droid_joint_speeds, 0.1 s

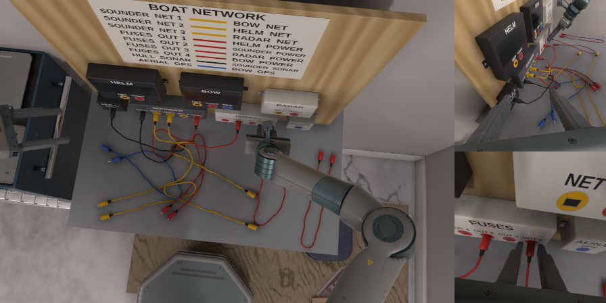R joints 87 33 -119 95 -138 50 88, 734 -201 90, 59 1 -81, 1 -100 0, 29. L joints 79 72 -88 90 -45 50 -67, 631 379 266, 36 -72 -59, -89 -45 0, 77. Torso joints 828. Base. Camera 394 -110 1271, 21 2 -98, 11 -99 0

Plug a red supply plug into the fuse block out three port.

[0.08, 0.09, 0.02, 0.22, 0.00, 0.12, 0.03, 0.78, 0.00, 0.00, 0.00, 0.01, 0.00, 0.00, 0.00, 0.40, 0.000, 0.000, 0.000, 0.00]
